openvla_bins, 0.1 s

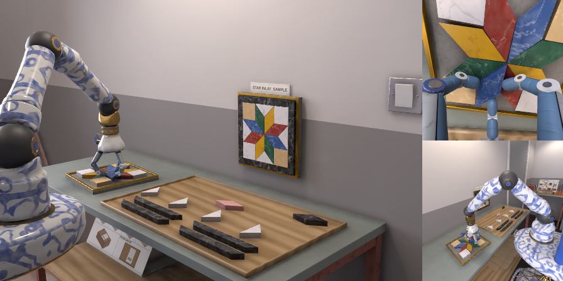R -344 122 1617, 2 98 21, 96 -8 27, 39, tips 0 -31 133, 22 13 132, -22 12 132. Base. Camera 491, -2 -98 -22

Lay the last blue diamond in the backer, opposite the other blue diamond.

128 128 128 128 128 128 43 128 126 129 129 130 129 127 129 129 128 128 128
